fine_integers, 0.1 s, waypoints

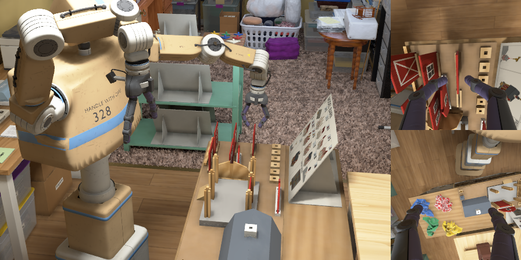R 336 -233 535, 0 0 -100, 0 100 0, 126, tips 0 -74 146, 0 74 147. L 369 630 142, -5 -1 -100, 96 26 -6, 33, tips 0 25 146, 0 -24 147. Base. Camera 983 -1337 1181, -36 81 -46, 92 40 -1
33559,-23291,53544,-8,-31409,8,12610,0,-7439,14612,0,7364,14673,36863,62989,14163,-18924,-24622,658,3327,0,2541,14629,0,-2447,14677,0,0,0

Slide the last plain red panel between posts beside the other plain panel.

33568,-23240,53549,-9,-31419,-9,12610,0,-7436,14613,0,7360,14675,36862,62996,13247,-18919,-24621,665,2909,0,2241,14629,0,-2147,14677,1,-2,-1
